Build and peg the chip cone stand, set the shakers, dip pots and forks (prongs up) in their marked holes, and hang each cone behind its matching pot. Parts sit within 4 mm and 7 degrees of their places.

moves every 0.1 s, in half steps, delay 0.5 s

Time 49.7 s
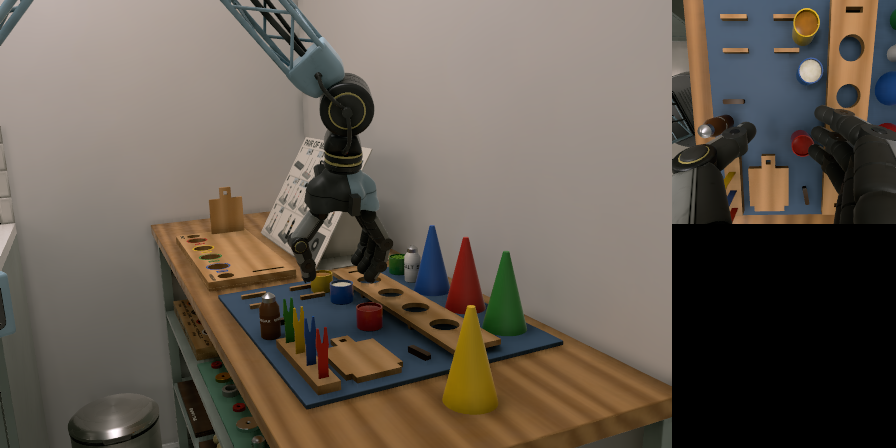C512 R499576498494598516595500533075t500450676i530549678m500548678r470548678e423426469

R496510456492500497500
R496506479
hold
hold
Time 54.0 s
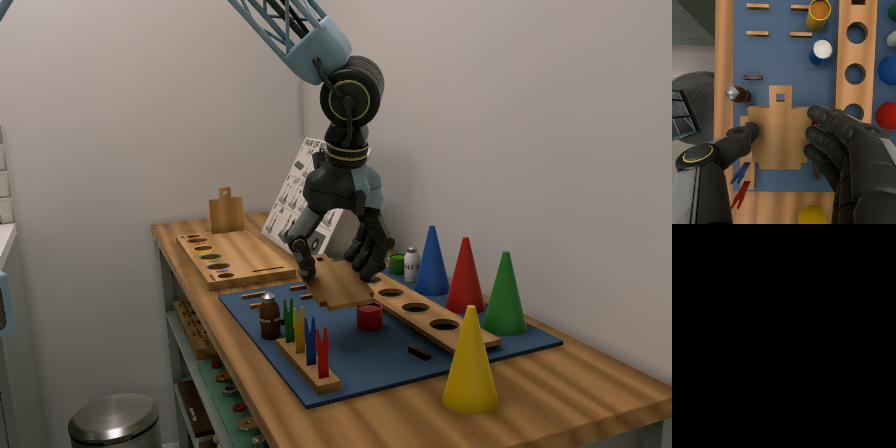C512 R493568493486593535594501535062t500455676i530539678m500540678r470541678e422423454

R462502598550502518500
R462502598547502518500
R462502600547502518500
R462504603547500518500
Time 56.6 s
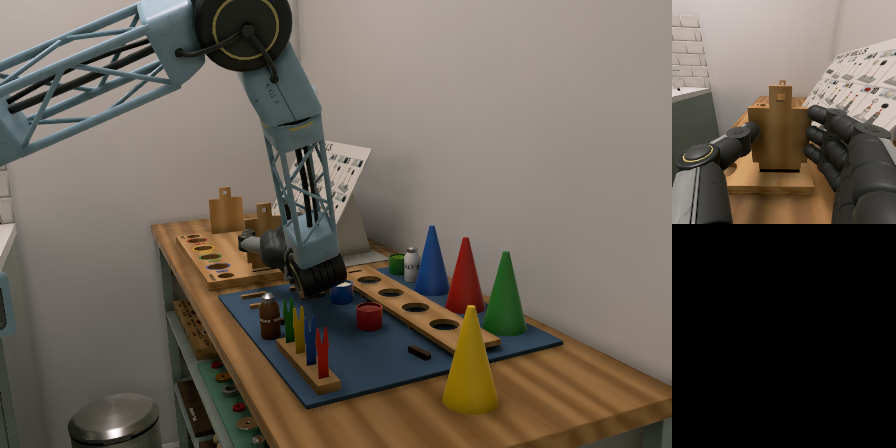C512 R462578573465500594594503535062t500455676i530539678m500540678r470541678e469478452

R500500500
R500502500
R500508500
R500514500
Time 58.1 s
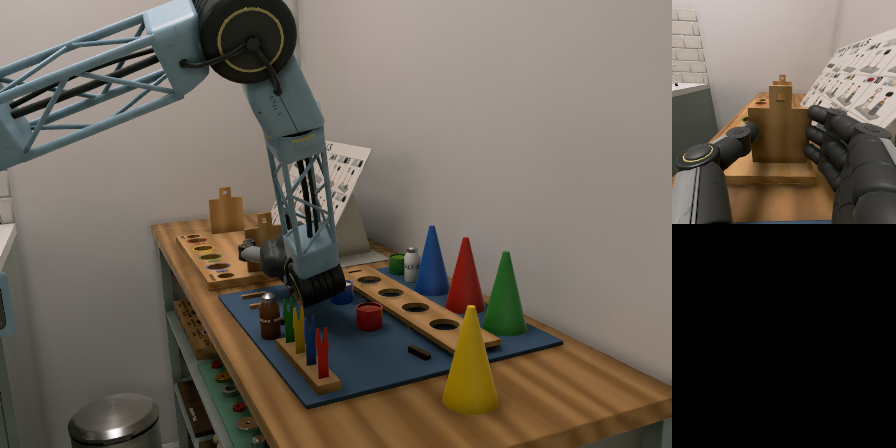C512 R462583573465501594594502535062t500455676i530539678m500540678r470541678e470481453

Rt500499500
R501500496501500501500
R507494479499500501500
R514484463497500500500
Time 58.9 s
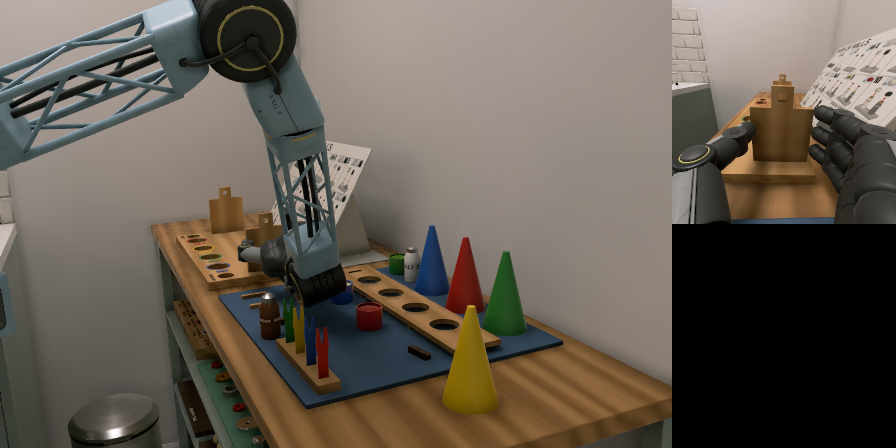C512 R463583571465503594594503535075t500450676i530548678m500548678r470548678e469480452

R496448493453498482500e419388487
R493452496452498480500e414392502
R490454493452498480500e408398519
R492458492452498483500e404408534
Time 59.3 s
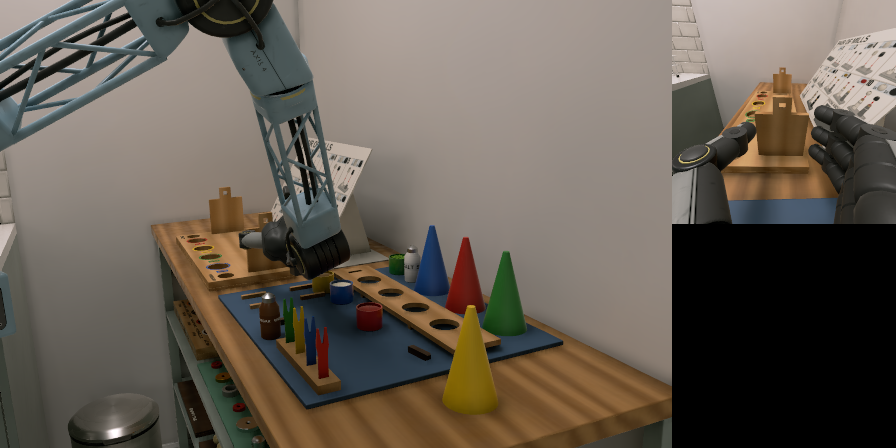C512 R464574566466522592594503534075t500450676i530548678m500548678r470548678e461461446

R492460492452498483500e402418547
R490462490453498482500e402428552
R489464489453500482500e404438554
R486466486453500482500e412452551
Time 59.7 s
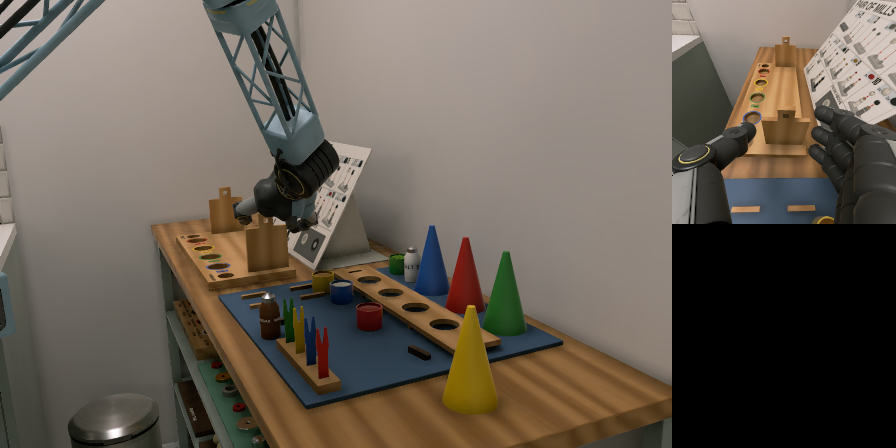C512 R463564564471556578594501534075t500450676i530548678m500548678r470548678e443439445

R484466482452498483500e422462547
R484466479450498482500e435472543
R482468473450498482500e446480537
R477472469450498482500e453484535
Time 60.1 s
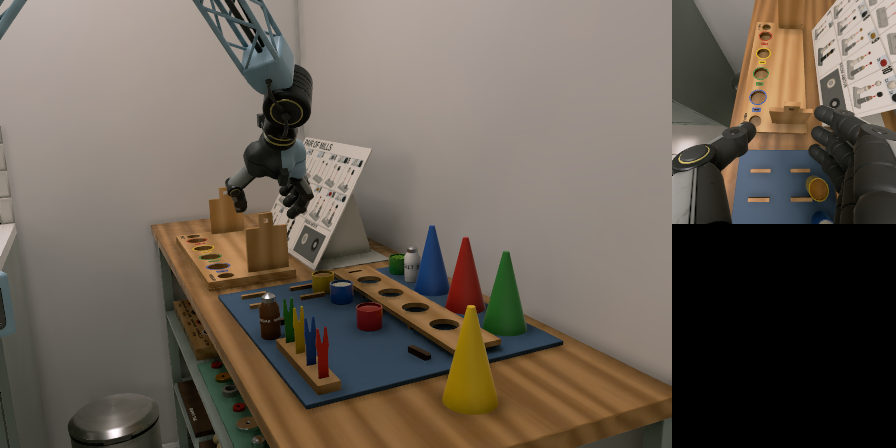C512 R462556561480581555594501534075t500450676i530548678m500548678r470548678e423423455

R476484468456500485500e462490535
R479500470466500489500
R484508479479498493500
hold
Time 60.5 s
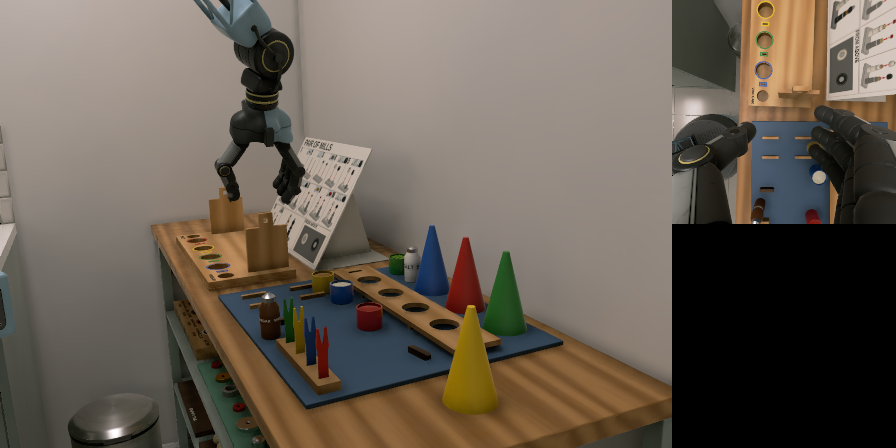C512 R459549556491597525594500535075t500450676i530548678m500548678r470548678e408416462

R497502497496500501500
hold
hold
hold
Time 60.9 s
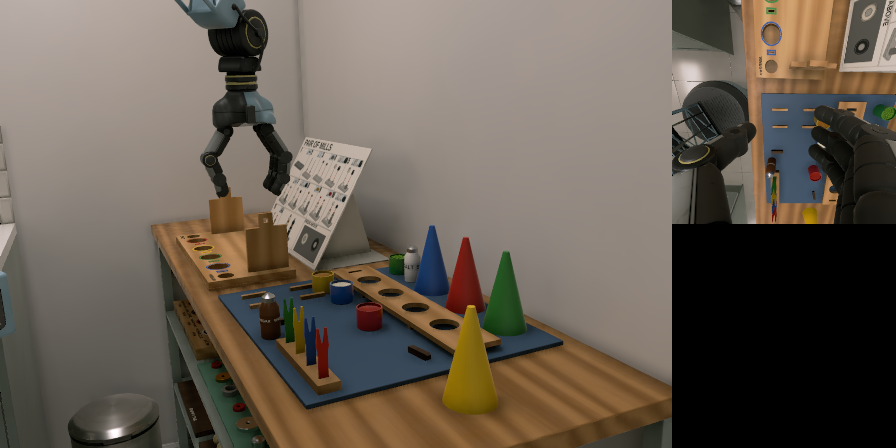C512 R455547550500600502594499535075t500450676i530548678m500548678r470548678e402414468

hold
B502500501
B512500510
B527501524
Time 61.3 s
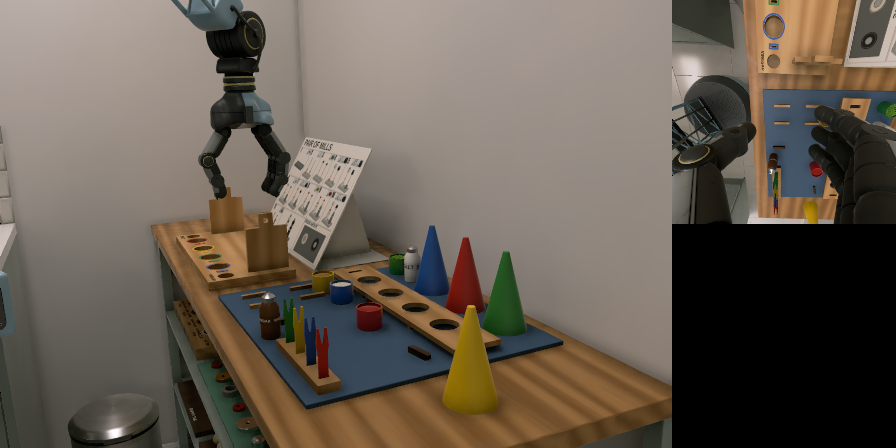C512 R455547550500600500594500535075t500450676i530548678m500548678r470548678e402415469

B539501535
B542501535
R499500499 B535501530
B520500518
R499498496
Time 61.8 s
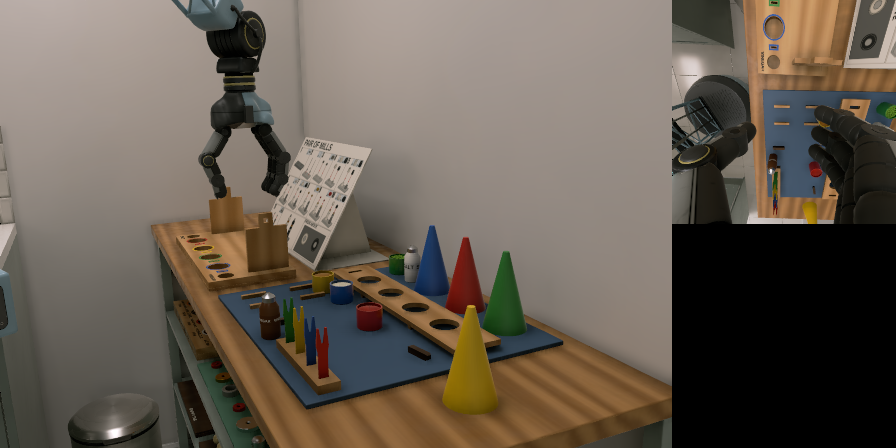C512 R454547554500600500593500537075t500450676i530548678m500548678r470548678e404415474

R501496494
hold
hold
R500500500
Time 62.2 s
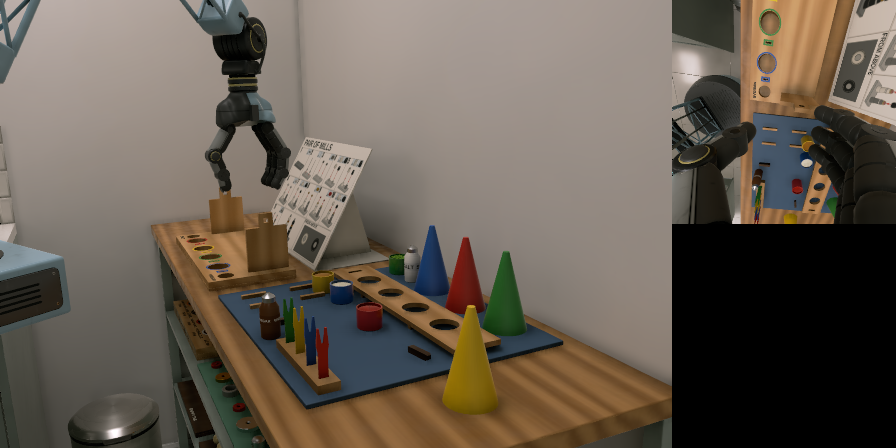C512 R452548577500600499589501546075t500450676i530548678m500548678r470548678e410415490

hold
hold
R503500498
R520496484t500504500i500496500m500496500r500496500
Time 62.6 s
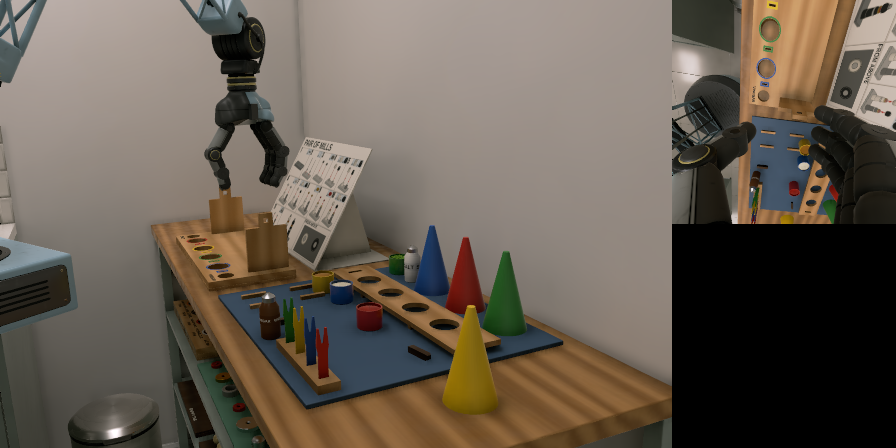C512 R452547577500600500589500546075t500450676i530548678m500548678r470548678e410415490

R541492468t500505500i500495500m500495500r500495500
R569494448500502500500t500505500i500495500m500495500r500495500
R589500432t500505500
R602506422500504500500t500501500m500499500r500499500
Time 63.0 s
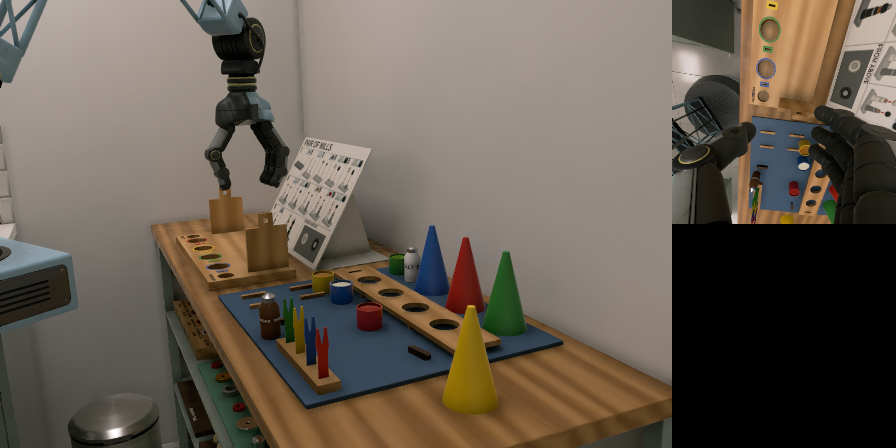C512 R452547577500600500589500546075t500450676i530548678m500548678r470548678e410415490

R606510419500504500500t500504500i500498500m500498500r500498500
R606516419500504500500t500500499i500499500m500499500r500499500
R606522419500504500500t500499500e552518472
R606526419500504500500t500499500
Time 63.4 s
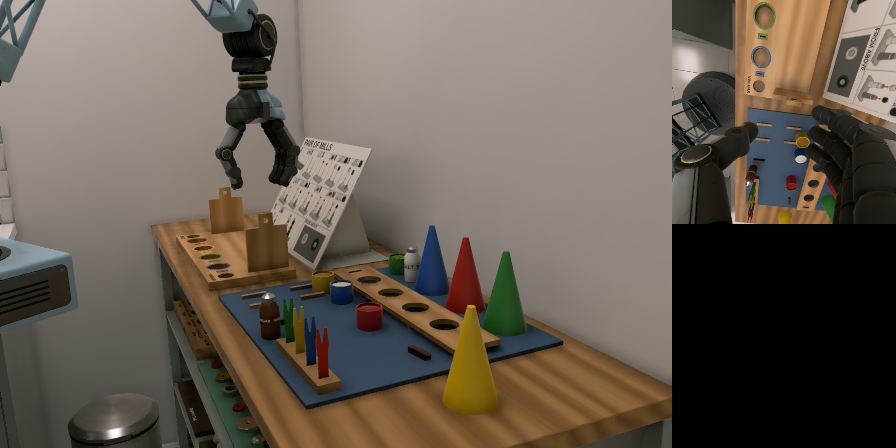C512 R464546568500600500589500545067t500454676i530544678m500544678r470544678e412415485

R605530420500504500500
R602538422500504500500
R600546423499504498500
R594558426499504498500
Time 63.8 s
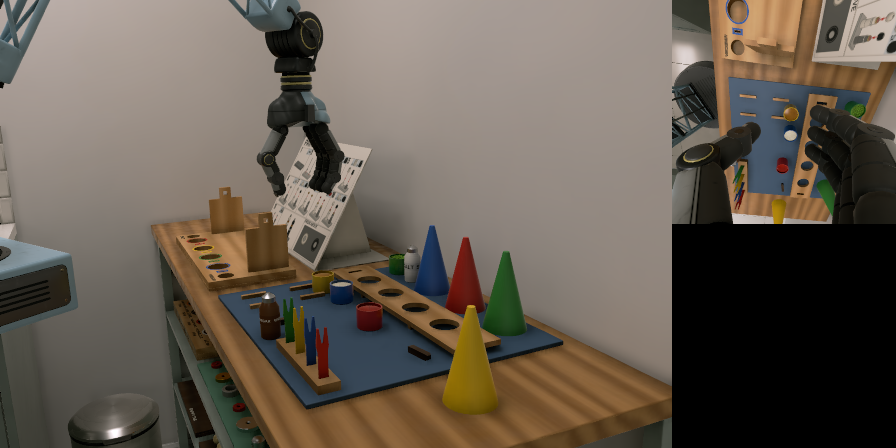C512 R486549551499600500590501543063t500456676i530542678m500543678r470543678e422417480

R583566434499504498500e566546481
R561570452e558544487
R540566471502502499500
R520552487
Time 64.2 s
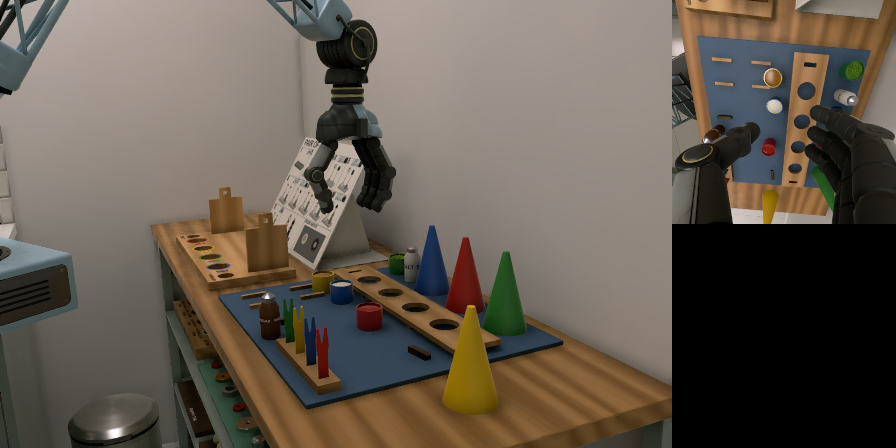C512 R509556534498600500592502540064t500455676i530542678m500543678r470543678e435424475

R506540495
R500522500499500498500
R498508501
hold
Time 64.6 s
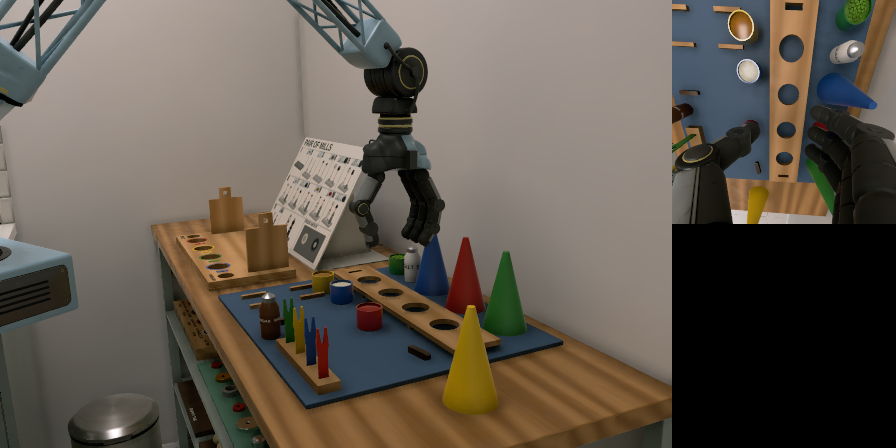C512 R525571521498600499592502538064t500455676i530542678m500543678r470543678e448434472

hold
hold
hold
hold
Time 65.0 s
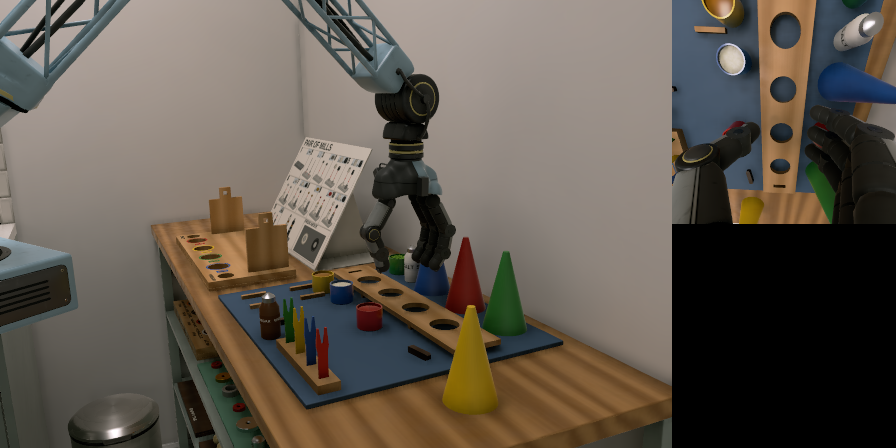C512 R527578520498600500593502537064t500455676i530542678m500543678r470543678e451436473

R498500501
hold
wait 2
R497542500502500499500
R496580498
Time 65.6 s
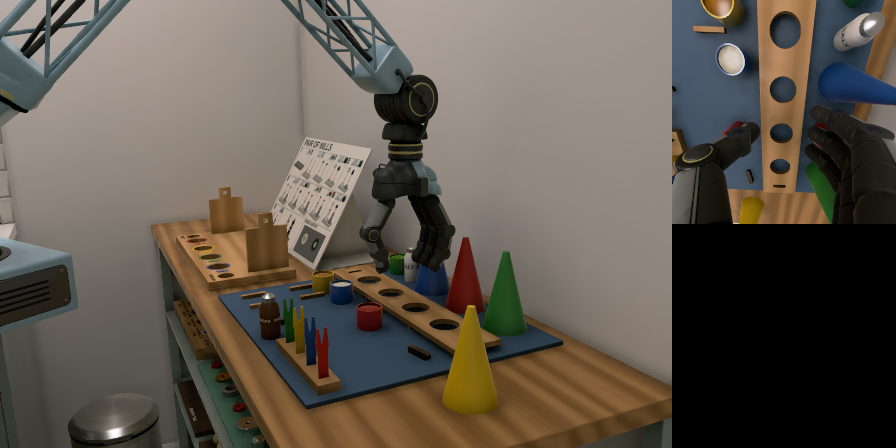C512 R527578520499600500593501537064t500455676i530542678m500543678r470543678e450436473

R496572498502500499500
R497534500
R496516498
R500520500
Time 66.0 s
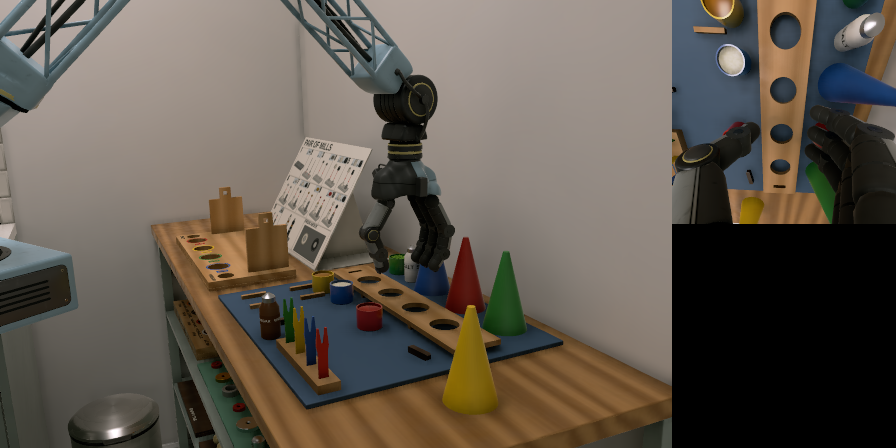C512 R526581520499600500593501537064t500455676i530542678m500543678r470543678e451437474

hold
R497508500
Rr500502501
hold
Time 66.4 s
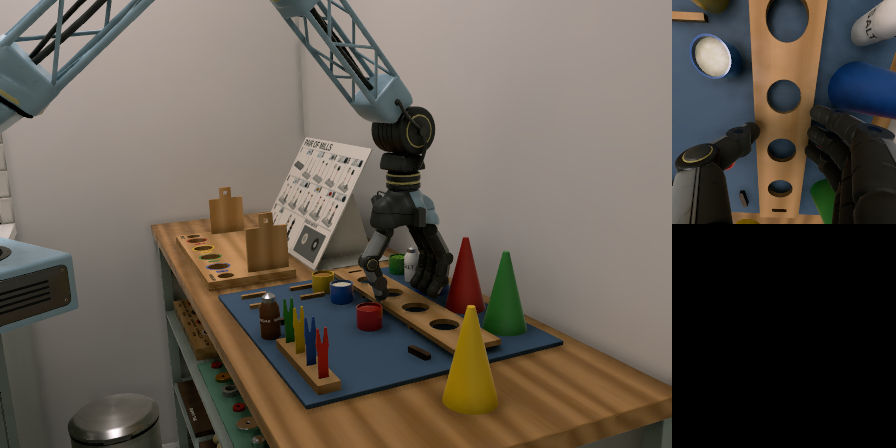C512 R526591520500600501593500537064t500455676i530542678m500543678r470543678e455442475

Ri500501500
R499506498r500502501
R499504498r500503501
hold
R500504500r500503501
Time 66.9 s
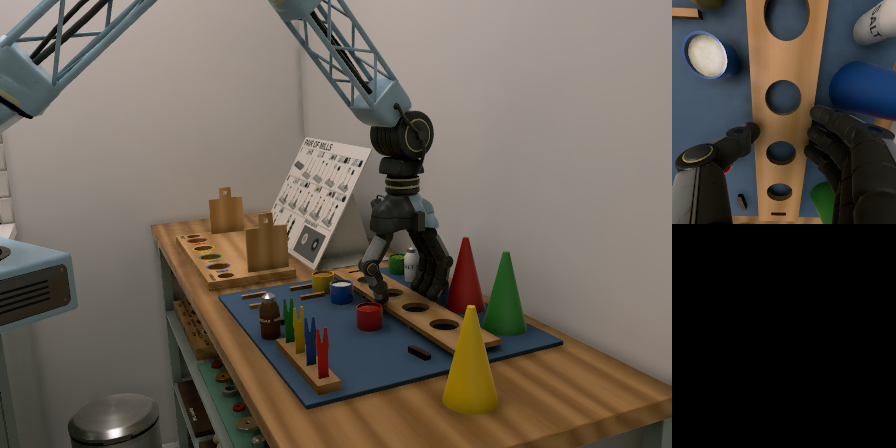C512 R526592520501600501593499538064t500455676i530543678m500543678r470542678e456442476

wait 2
Rt500503500i500496500m500497500r500497501
Rt500505500i500495500m500495500r500495500
Ri500495500
Rt500505500i500495500m500495500r500495500
Rt500505500i500495500m500495500r500495500
Rt500500501i500495500m500495500
R497504500498500501500t500499500i500499500m500499500r500495500
Rt500505499i500497499m500498499r500498499
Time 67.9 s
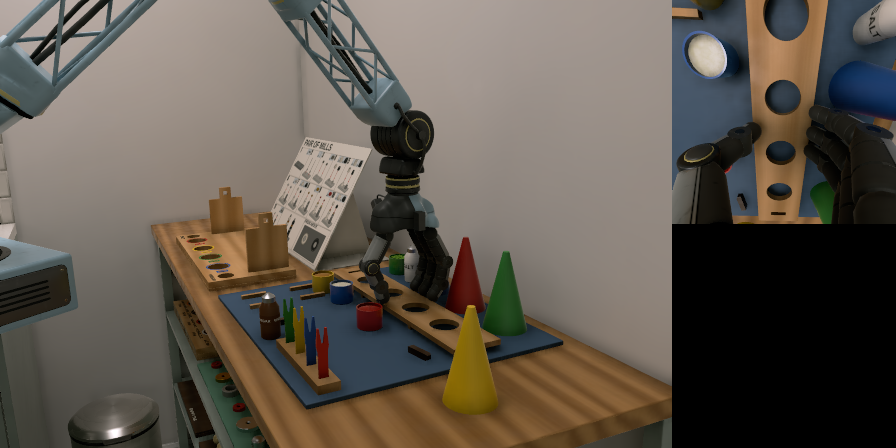C512 R526592520501600501593499538059t500458676i530540678m500540678r470541678e456442476

Rt500514497i500493499m500494499r500494499
Rt500523495i500489498m500489498r500490498
Rt500525493i500487497m500488497r500488497
hold
hold
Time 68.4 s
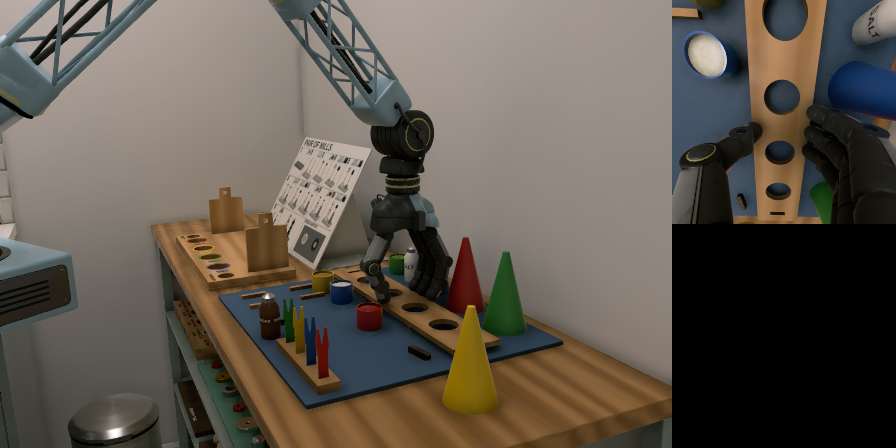C512 R526592520501600500593499538057t500458676i530537678m500538678r470538678e455442476

R499496498
R499488498
R500476500
R500466500
R500460500
R500460500
R500474500
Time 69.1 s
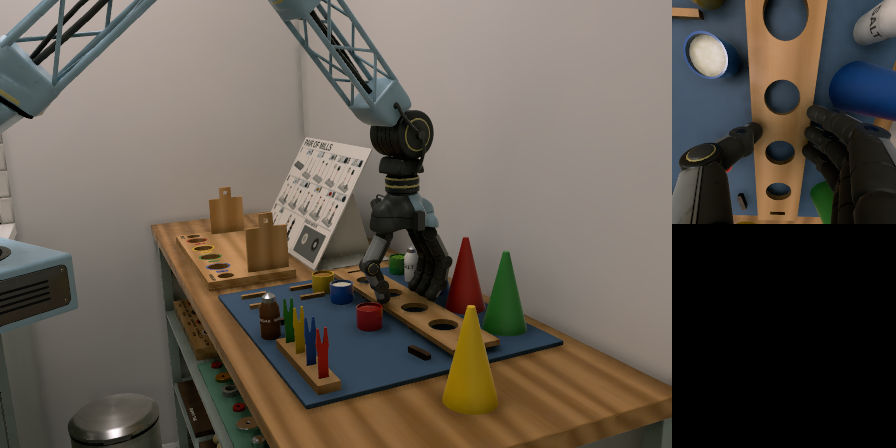C512 R526592520500600500593499538056t500459676i530538678m500538678r470539678e455442476

hold
hold
hold
R497472500
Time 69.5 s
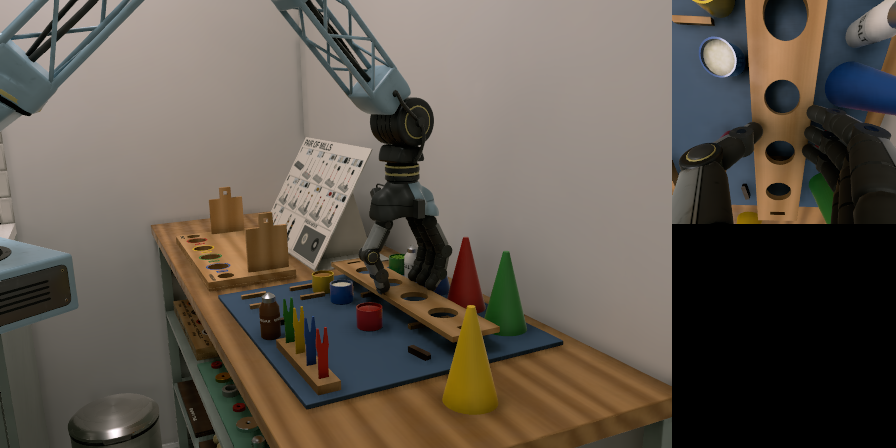C512 R526585520500600500593500538056t500459676i530538678m500538678r470539678e452438475

R493444498e476474483
R479414499
R462402504
R435406528
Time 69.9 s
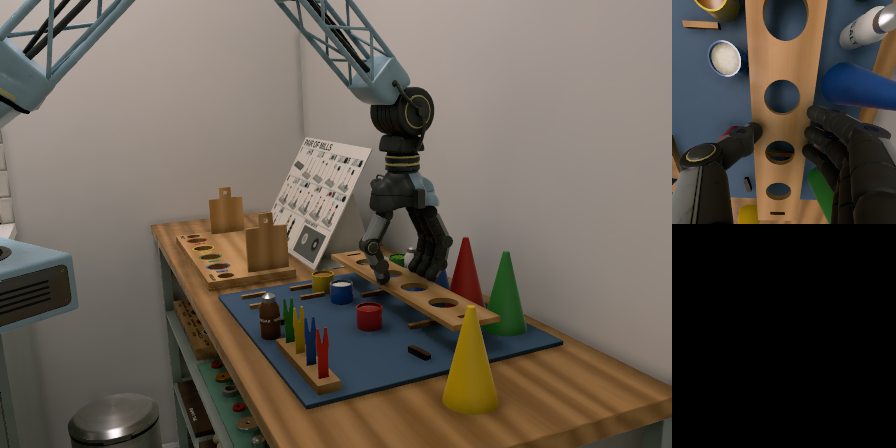C512 R526583520500600500593500538056t500459676i530538678m500538678r470539678e451437474

R413424548
R402446567
R400464576
R402476585
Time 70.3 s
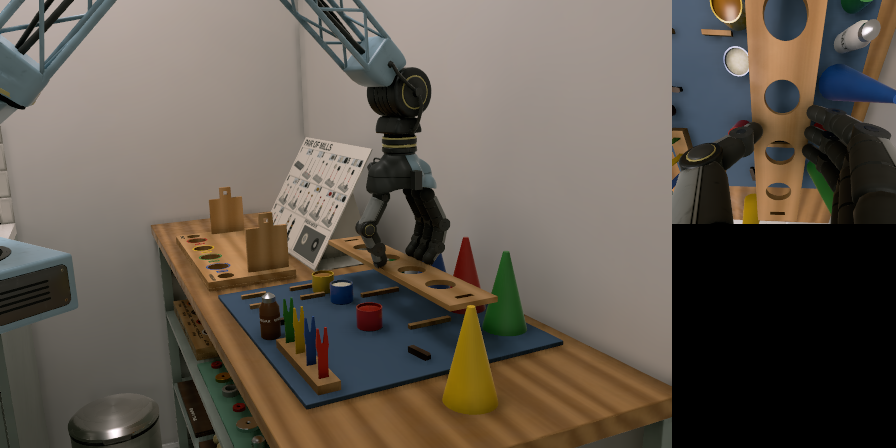C512 R523569519500600500593500537056t500459676i530538678m500538678r470539678e442428471

R405482590e463486527
R409486595e470492529
R412490598500502500500e474496535
R414492601
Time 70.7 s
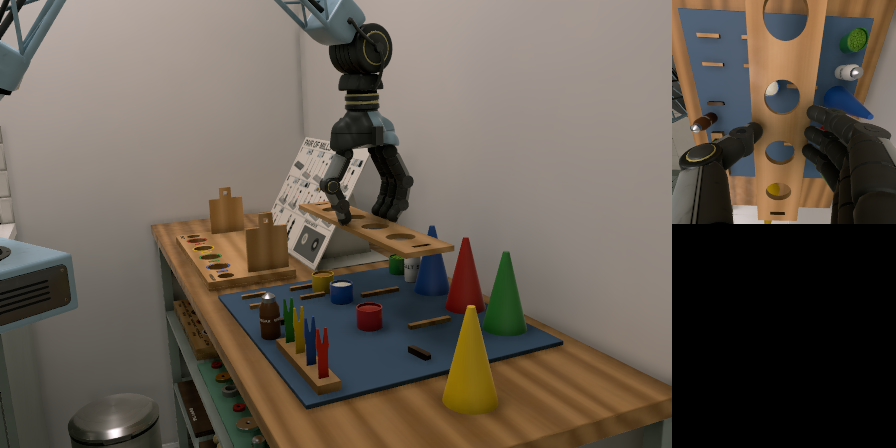C512 R505555531501600500593499537056t500459676i530538678m500538678r470539678e426419475

R415494603
R421494603
R423496606
R425498608
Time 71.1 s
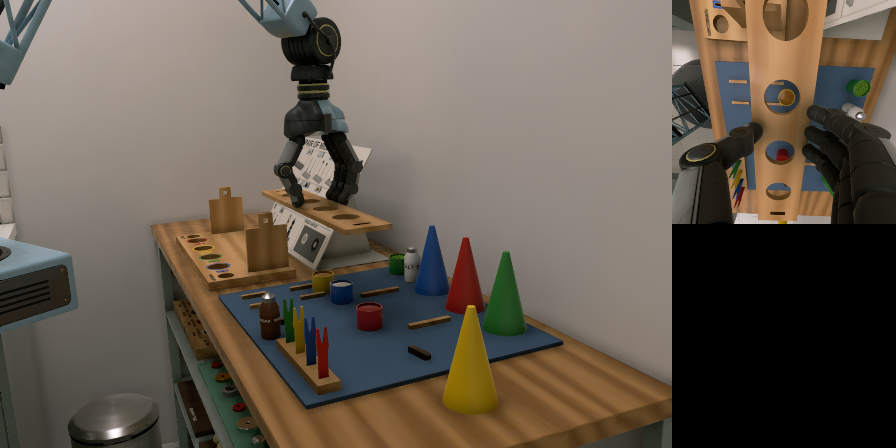C512 R487551548501600500593499537056t500459676i530538678m500538678r470539678e420416479

R429500610
R431500613500500500500
R435502615e502532567
R441506616e506538569
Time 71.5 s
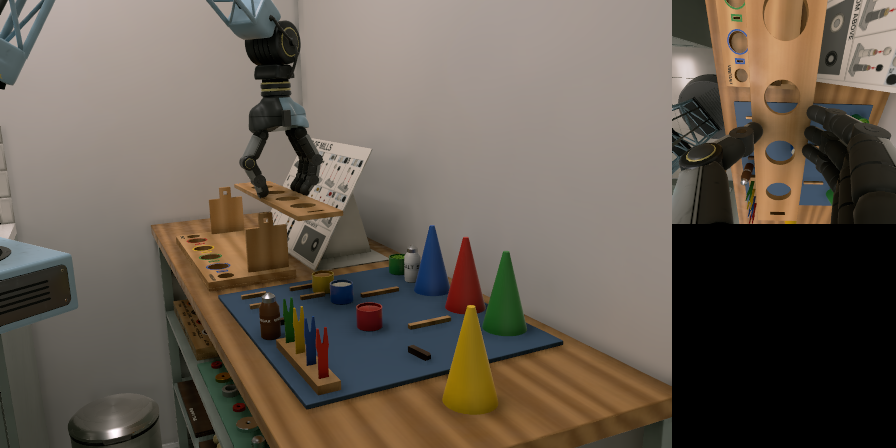C512 R467550573501600500593499536056t500459676i530538678m500538678r470539678e415418492

R451508612503502500500
R464512600
R479516580
R495520552
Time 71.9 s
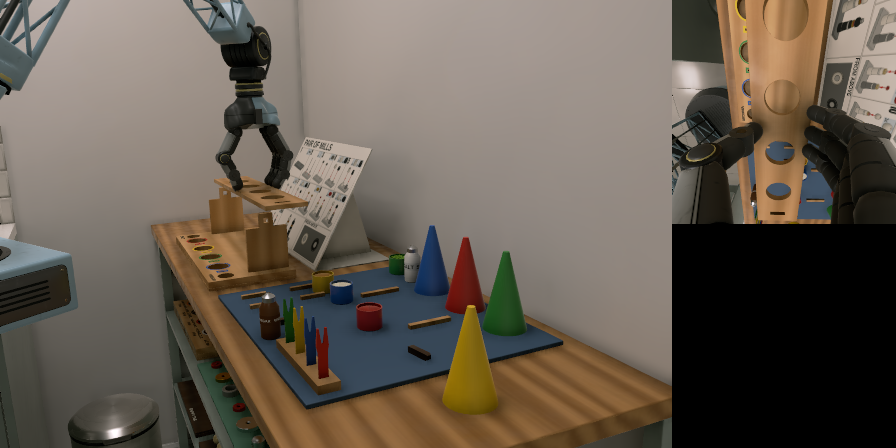C512 R451550597501600499593499536056t500459676i530538678m500538678r470539678e414423507

R504522530
R506514513
R502506503
hold
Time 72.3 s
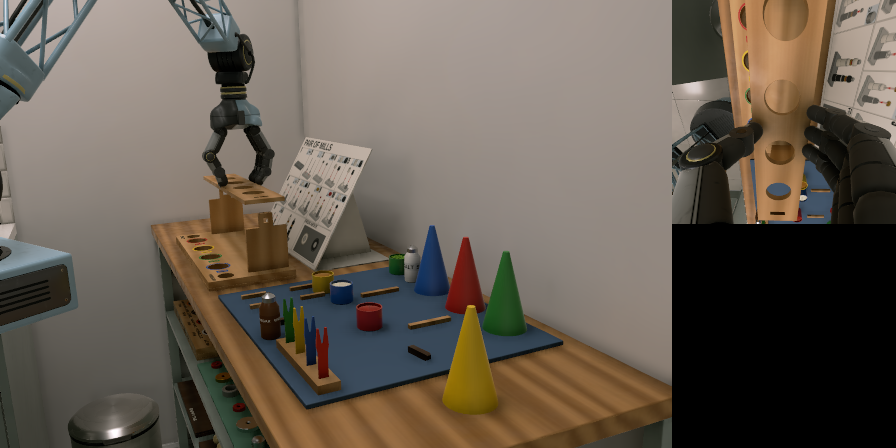C512 R441553620501600500594499535056t500459676i530538678m500538678r470539678e415433522

hold
hold
hold
R500498497
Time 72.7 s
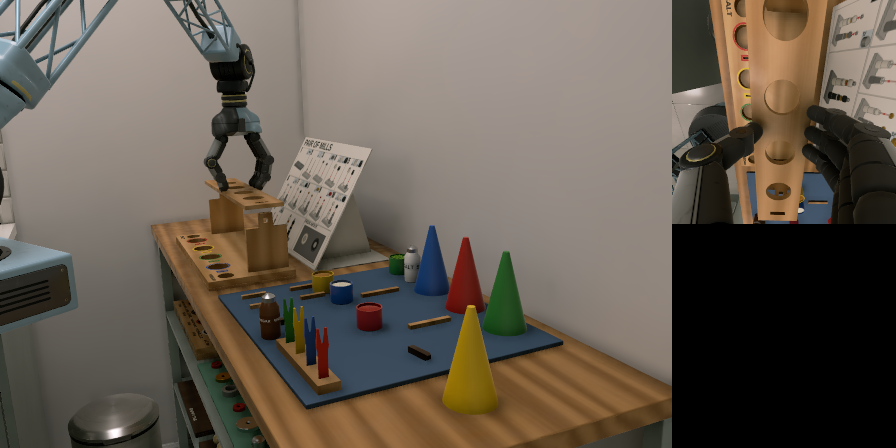C512 R442557627501600500594499535056t500459676i530538678m500538678r470539678e416436526

hold
hold
hold
R504500499
R509502498
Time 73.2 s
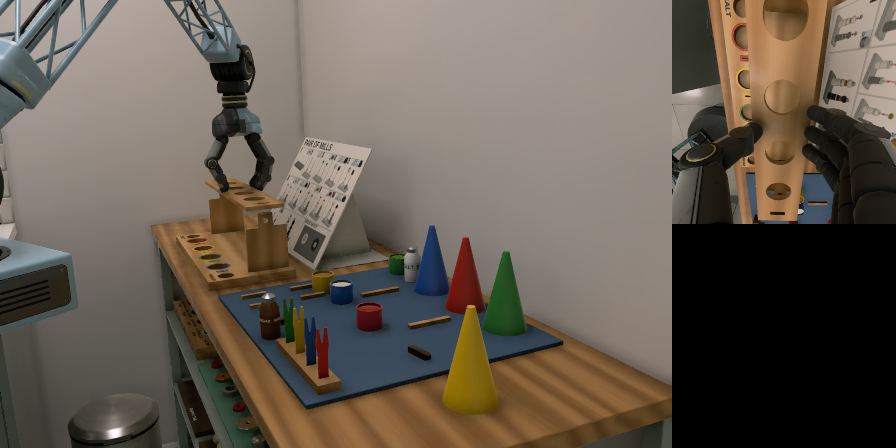C512 R442557626501600500594499535056t500459676i530538678m500538678r470539678e416436525

R507506499
R503510500
R500514500
R500514500
R500508500
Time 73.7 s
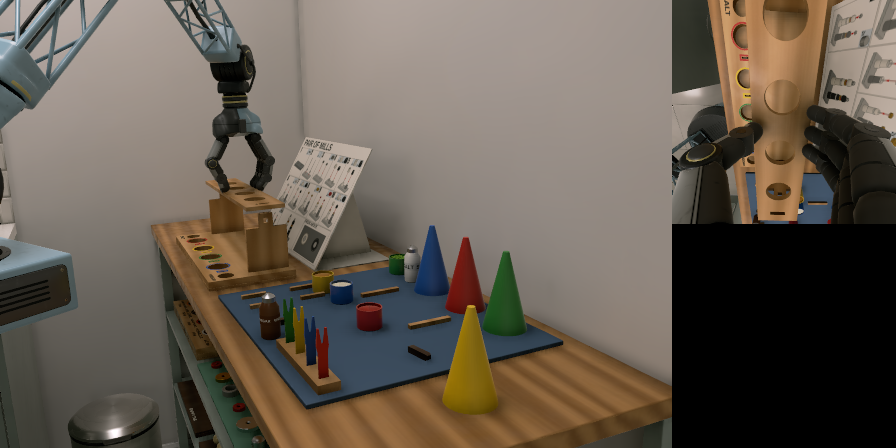C512 R442557626501600500594499535056t500459676i530538678m500538678r470539678e416436525

hold
hold
R500508500
R500516500
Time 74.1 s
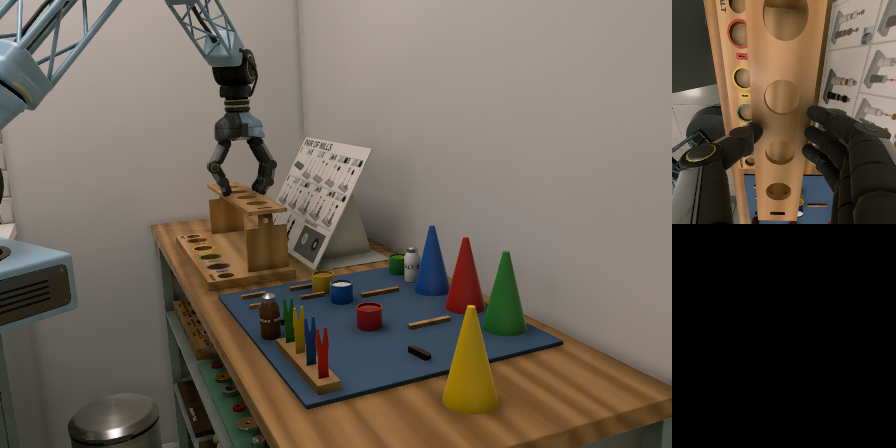C512 R443560626501600500594499535056t500459676i530538678m500538678r470539678e417437526

R499520498
R499518498
R500518500
R501516502
R500508500
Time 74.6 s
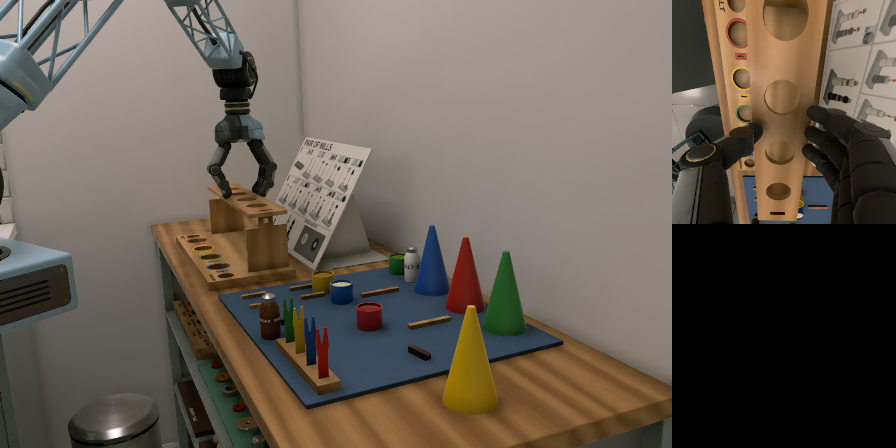C512 R443562626501600500594499535056t500459676i530538678m500538678r470539678e417438527

hold
hold
hold
Rm500488498r500488498
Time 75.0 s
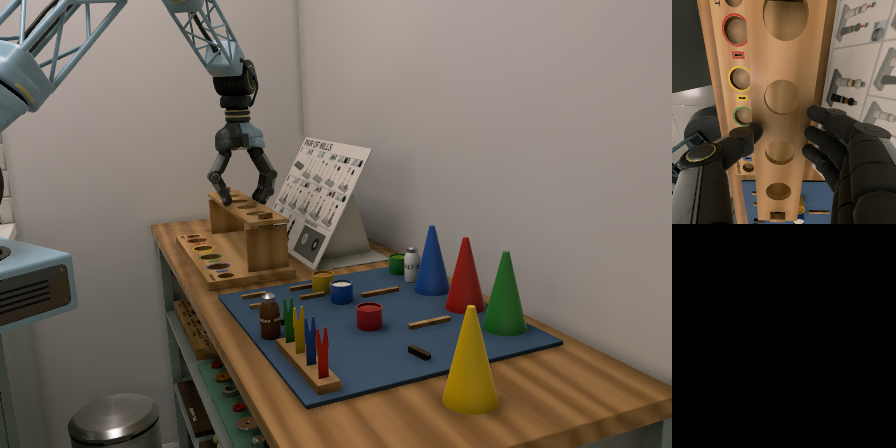C512 R443566626501600500594499535056t500459676i530538678m500538678r470539678e418440528

Rt500517496i500492499m500492499r500492499
Rt500504499i500501500m500501500r500501500
Rt500494500i500507500m500506500r500506500
Rt500492500i500508500m500507500r500507500
Rt500491500
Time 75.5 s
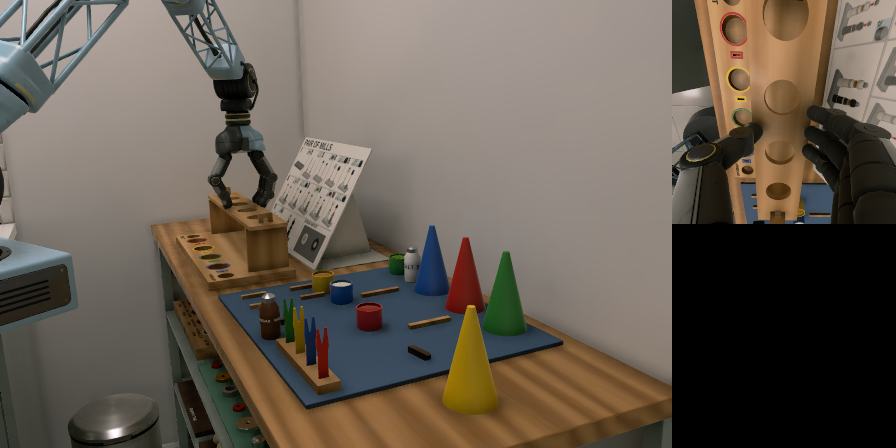C512 R443567626501600501594499535056t500459676i530538678m500538678r470539678e418440528

Rt500496500i500503500
R500494500r500501500
R502468499
R502444496
R506448488e497478474
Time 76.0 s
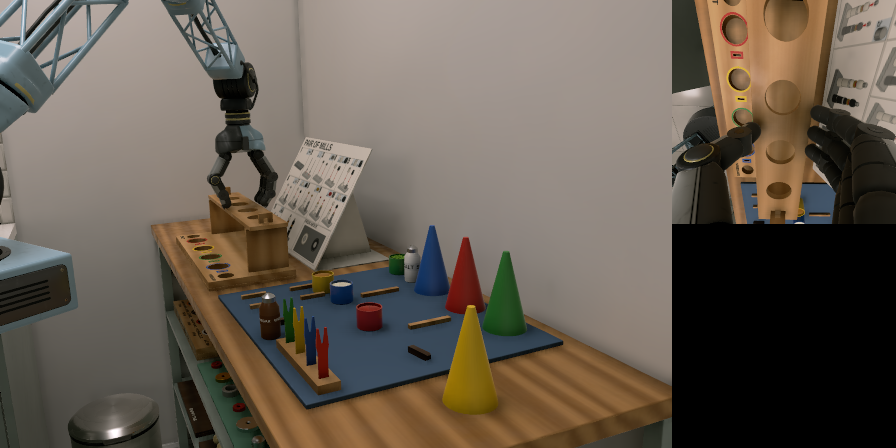C512 R443567626501600500594499535066t500455676i530544678m500544678r470544678e418440528

R509472483e503486478
R509490488e503492488
hold
hold
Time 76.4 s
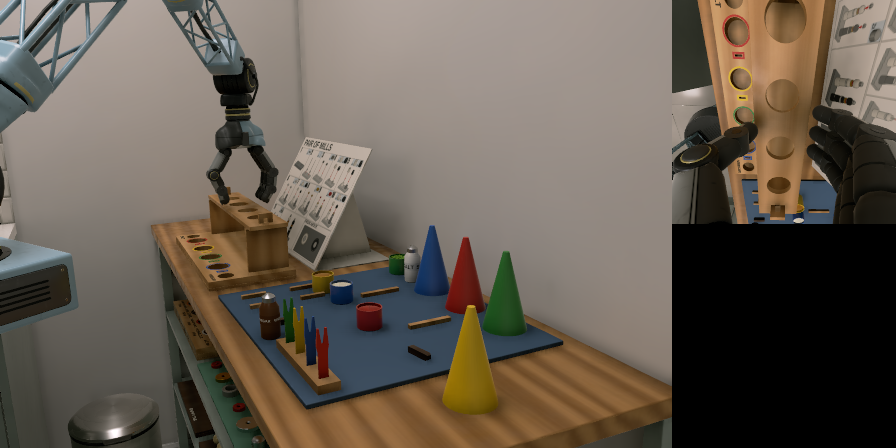C512 R443562626501600500594499535070t500452676i530546678m500545678r470545678e417439527

hold
hold
hold
Rt500498501i500504501m500503501r500504501
